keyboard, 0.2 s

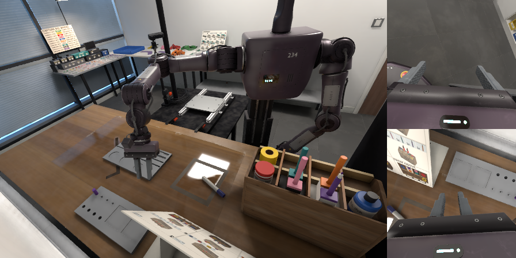R -227 492 411, -6 90 -42, -100 -3 7, 27. L 621 961 834, 68 72 14, 54 -36 -77, 110. Base. Camera 1576, -6 60 80, 100 10 0

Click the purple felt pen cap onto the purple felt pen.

R> a42 f16 w15 k1 e7 j1
